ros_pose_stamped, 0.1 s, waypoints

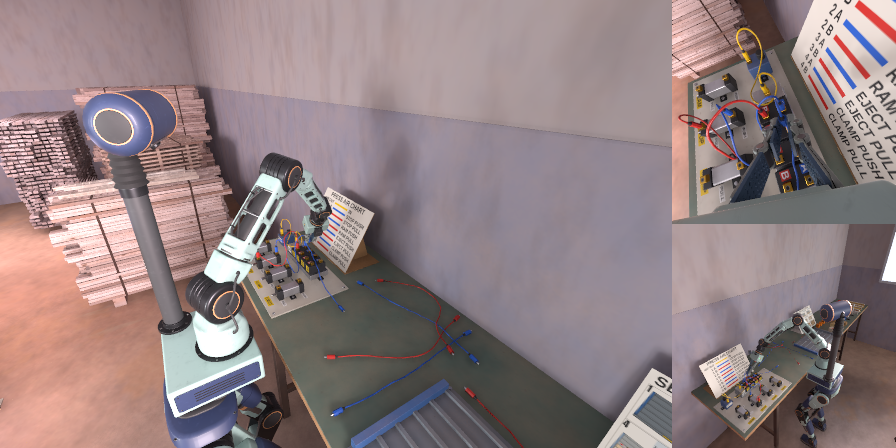R 500 450 146, 8 62 -78, 99 -13 -1, 12. Base. Camera -15 -695 818, 45 78 -43, 86 -50 -2
pose: {position: {x: 0.5003, y: 0.4501, z: 0.1464}, orientation: {x: -0.710, y: -0.621, z: -0.248, w: 0.220}}
gripper: {position: 0.0123}
base: {forward: 0.0000, left: 0.0000, turn_left: 0.000}

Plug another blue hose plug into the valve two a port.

pose: {position: {x: 0.5021, y: 0.4476, z: 0.1392}, orientation: {x: -0.701, y: -0.627, z: -0.252, w: 0.226}}
gripper: {position: 0.0000}
base: {forward: 0.0000, left: 0.0002, turn_left: 0.000}
